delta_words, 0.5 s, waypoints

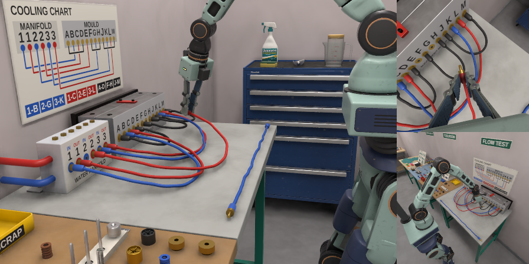R -43 285 1288, -21 94 26, 75 -2 66, 16. Base. Camera 398, -1 28 96, 100 3 0

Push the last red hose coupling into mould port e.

R left 102 down 15 near 35 ccw 27 close 16 B500500500
